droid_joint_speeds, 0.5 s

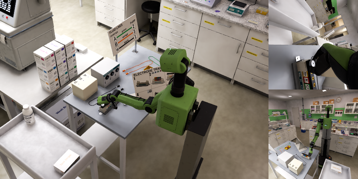R joints 28 3 57 -39 -37, 664 -221 963, 23 -42 -88, 89 46 1, 9, tips 16 32 122, 16 68 124, 7 43 72, -10 40 64. Torso joints 940. Base. Camera -229 1077 2586, 32 -66 -68, -88 -46 3

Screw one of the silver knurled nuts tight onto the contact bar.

[0.00, 0.00, -0.01, 0.02, -0.04, 0.95, 0.000, 0.017, 0.000, -0.001, -0.009, 0.000, 0.000, 0.000, 0.001, 0.000, -0.002, -0.001, 0.000, 0.000, 0.000, 0.000]
